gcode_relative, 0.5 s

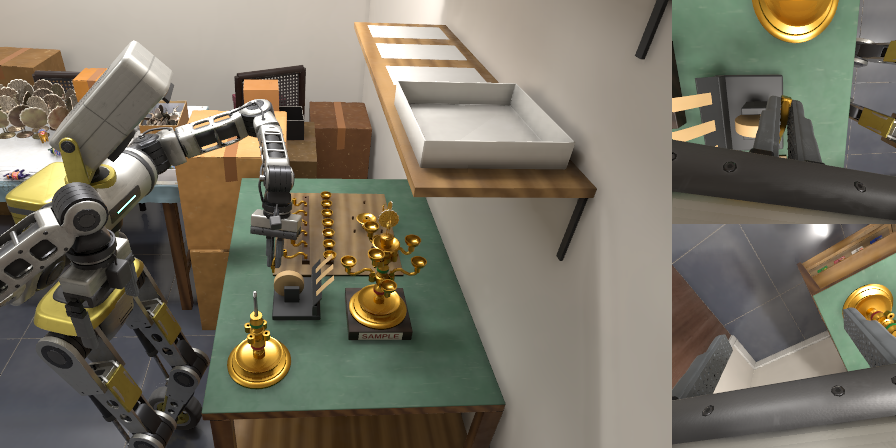R 280 -319 348, 0 0 -100, 0 100 0, 110. L 432 65 181, 1 -27 -96, -100 -3 0, 9. Base. Camera 735 -818 966, -14 80 -58, 98 21 5

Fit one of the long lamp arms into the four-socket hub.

T2 G91 G1 X13.6 Y-105.6 Z-11.4 A0.2 B0.0 C-14.2 S0.0
